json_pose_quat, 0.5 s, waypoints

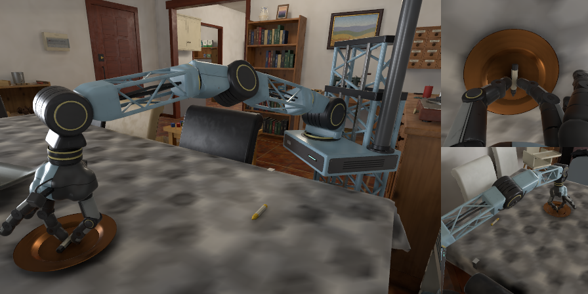R 925 441 31, 13 -4 -99, 96 -24 14, 8, tips 0 -17 176, 30 117 163, 0 14 178, -30 117 163. Camera 687 977 393, -18 -93 -31, -98 18 1
{"arm": {"position": [0.925, 0.441, 0.031], "rotation": [0.056, 0.788, 0.612, 0.041], "gripper": 0.008, "thumb": [0.000, -0.017, 0.176], "index": [0.030, 0.117, 0.163], "middle": [0.000, 0.014, 0.178], "ring": [-0.030, 0.117, 0.163]}}

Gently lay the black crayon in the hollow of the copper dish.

{"arm": {"position": [0.925, 0.442, 0.031], "gripper": 0.010, "thumb": [0.000, -0.018, 0.176], "index": [0.030, 0.116, 0.164], "middle": [0.000, 0.015, 0.178], "ring": [-0.030, 0.118, 0.162]}}
